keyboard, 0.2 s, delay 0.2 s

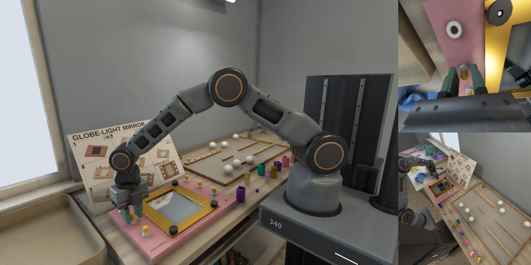R -216 398 554, 0 100 -1, 72 1 70, 27. Base. Camera 450, -1 25 97, 100 3 0

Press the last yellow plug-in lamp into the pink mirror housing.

> r12 s1 z5
